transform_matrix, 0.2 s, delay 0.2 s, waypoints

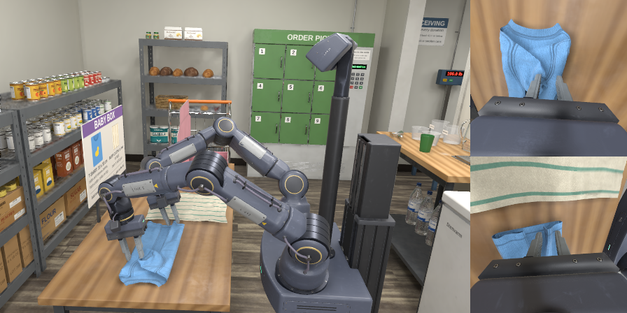R 508 -102 35, -32 0 -95, -95 -6 32, 26. L 576 135 38, -22 0 -98, 97 6 -22, 30. Base. Camera 246 1072 666, 3 -95 -30, -100 -4 4
right matrix: 0.054 -0.947 -0.317 0.508 -0.998 -0.056 -0.001 -0.102 -0.017 0.317 -0.948 0.035; gripper: 0.026
left matrix: -0.055 0.974 -0.221 0.576 0.998 0.056 -0.002 0.135 0.010 -0.221 -0.975 0.038; gripper: 0.030
base: 0.000 0.000 0.000

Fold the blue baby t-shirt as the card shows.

right matrix: 0.056 -0.983 -0.174 0.524 -0.998 -0.057 0.000 -0.101 -0.010 0.173 -0.985 0.037
left matrix: -0.056 0.991 -0.119 0.594 0.998 0.056 -0.004 0.135 0.003 -0.119 -0.993 0.044
